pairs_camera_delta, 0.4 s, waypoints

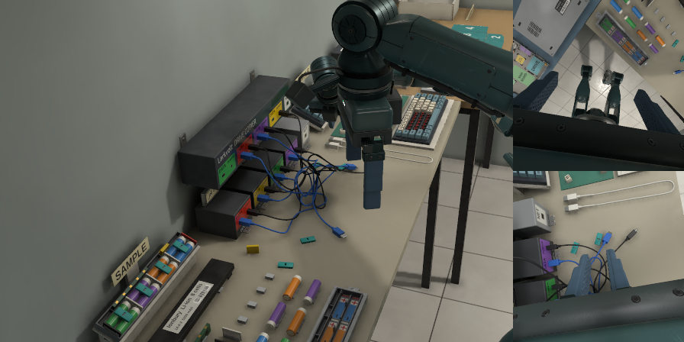R 207 -120 1594, 25 48 84, 93 14 -35, 24. L 140 4 836, 7 85 52, -6 -52 85, 110. Base. Camera 915, -7 -85 -52

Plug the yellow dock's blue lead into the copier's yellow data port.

R: position x=+30 y=+13 z=+30 rotation rx=+2.2 ry=+23.6 rz=+14.6 | L: position x=+0 y=+0 z=+0
